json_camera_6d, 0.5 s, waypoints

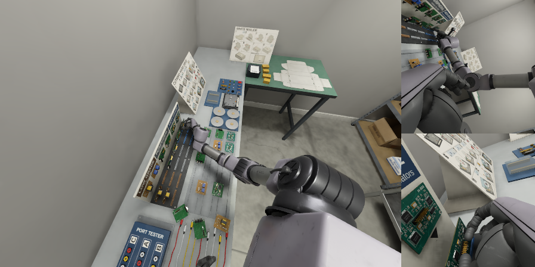R -119 -59 953, -78 12 62, 34 -75 57, 11, tips 16 28 109, 22 62 110, 5 45 63, -12 43 56, -28 40 51. L 51 448 390, 92 -39 -1, 28 69 -67, 96, tips 15 12 123, 26 -105 124, 5 -106 125, -16 -106 122, -40 -102 103. Base. Head -57 57. Camera 805, 0 -54 -84
{"right": {"position": [-0.119, -0.059, 0.953], "rotation": [-0.532, -0.649, -0.544, 0.336, -0.751, 0.568], "gripper": 0.011, "thumb": [0.016, 0.028, 0.109], "index": [0.022, 0.062, 0.110], "middle": [0.005, 0.045, 0.063], "ring": [-0.012, 0.043, 0.056], "little": [-0.028, 0.040, 0.051]}, "left": {"position": [0.051, 0.448, 0.390], "rotation": [-0.267, -0.613, -0.744, 0.281, 0.689, -0.668], "gripper": 0.096, "thumb": [0.015, 0.012, 0.123], "index": [0.026, -0.105, 0.124], "middle": [0.005, -0.106, 0.125], "ring": [-0.016, -0.106, 0.122], "little": [-0.040, -0.102, 0.103]}, "base": [0.000, 0.000, 0.000], "head": [-0.999, 0.999]}

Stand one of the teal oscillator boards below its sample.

{"right": {"position": [-0.120, -0.057, 0.960], "rotation": [-0.519, -0.693, -0.500, 0.334, -0.704, 0.627], "gripper": 0.000, "thumb": [0.018, 0.040, 0.105], "index": [0.021, 0.051, 0.105], "middle": [0.005, 0.045, 0.064], "ring": [-0.012, 0.043, 0.057], "little": [-0.028, 0.040, 0.051]}, "left": {"position": [0.051, 0.448, 0.390], "rotation": [-0.267, -0.612, -0.744, 0.281, 0.689, -0.668], "gripper": 0.096, "thumb": [0.015, 0.012, 0.123], "index": [0.026, -0.105, 0.124], "middle": [0.005, -0.106, 0.125], "ring": [-0.016, -0.106, 0.122], "little": [-0.040, -0.102, 0.103]}, "base": [0.000, 0.000, 0.000], "head": [-0.999, 0.999]}
